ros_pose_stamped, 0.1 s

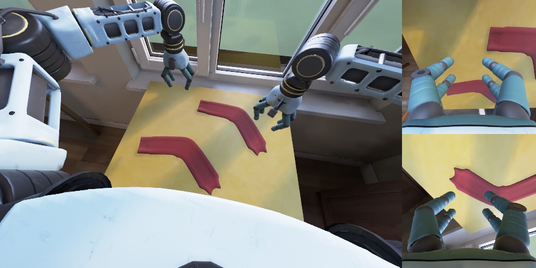R 427 -167 867, 0 0 -100, 51 86 0, 50, tips 19 -31 131, 19 35 131, -19 35 131, -19 -35 131. L 546 182 866, 0 0 -100, -4 -100 0, 49, tips 19 31 131, 19 -34 131, -19 -34 131, -19 34 131. Base. Camera 118 12 1262, 47 9 -88, 19 -98 0
right_pose: {position: {x: 0.4273, y: -0.1666, z: 0.8666}, orientation: {x: 0.265, y: 0.964, z: -0.002, w: 0.002}}
right_gripper: {position: 0.0496}
right_thumb: {thumb_x: 0.0186, thumb_y: -0.0312, thumb_z: 0.1313}
right_index: {index_x: 0.0186, index_y: 0.0346, index_z: 0.1315}
right_middle: {middle_x: -0.0186, middle_y: 0.0346, middle_z: 0.1315}
right_ring: {ring_x: -0.0186, ring_y: -0.0347, ring_z: 0.1315}
left_pose: {position: {x: 0.5460, y: 0.1818, z: 0.8662}, orientation: {x: -1.000, y: 0.019, z: 0.002, w: 0.002}}
left_gripper: {position: 0.0488}
left_thumb: {thumb_x: 0.0185, thumb_y: 0.0306, thumb_z: 0.1313}
left_index: {index_x: 0.0186, index_y: -0.0344, index_z: 0.1314}
left_middle: {middle_x: -0.0186, middle_y: -0.0344, middle_z: 0.1314}
left_ring: {ring_x: -0.0186, ring_y: 0.0343, ring_z: 0.1314}
base: {forward: 0.0000, left: 0.0000, turn_left: 0.000}

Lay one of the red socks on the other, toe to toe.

right_pose: {position: {x: 0.4196, y: -0.1744, z: 0.8281}, orientation: {x: 0.356, y: 0.934, z: 0.002, w: -0.001}}
right_gripper: {position: 0.0334}
right_thumb: {thumb_x: 0.0186, thumb_y: -0.0262, thumb_z: 0.1313}
right_index: {index_x: 0.0186, index_y: 0.0236, index_z: 0.1315}
right_middle: {middle_x: -0.0186, middle_y: 0.0236, middle_z: 0.1315}
right_ring: {ring_x: -0.0186, ring_y: -0.0227, ring_z: 0.1315}
left_pose: {position: {x: 0.5574, y: 0.1439, z: 0.8276}, orientation: {x: -1.000, y: 0.026, z: -0.001, w: 0.003}}
left_gripper: {position: 0.0327}
left_thumb: {thumb_x: 0.0185, thumb_y: 0.0256, thumb_z: 0.1313}
left_index: {index_x: 0.0186, index_y: -0.0234, index_z: 0.1314}
left_middle: {middle_x: -0.0186, middle_y: -0.0234, middle_z: 0.1314}
left_ring: {ring_x: -0.0186, ring_y: 0.0233, ring_z: 0.1314}
base: {forward: -0.0002, left: 0.0002, turn_left: 0.000}
